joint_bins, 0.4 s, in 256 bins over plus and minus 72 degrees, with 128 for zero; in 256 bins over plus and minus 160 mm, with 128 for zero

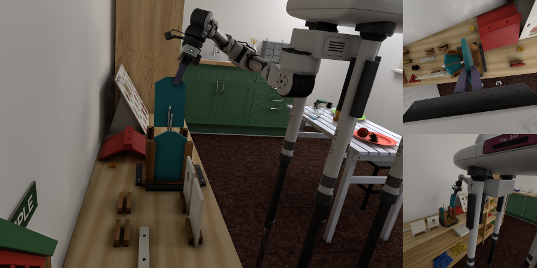R joints 80 93 -63 127 -78 88 52, 642 -63 319, 33 20 -92, 0 -98 -21, 8. Torso joints 681. Base. Camera 772 977 528, -21 -91 -35, -98 18 11

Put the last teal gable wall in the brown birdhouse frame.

128 127 126 129 126 127 128 0 128 128 128 128
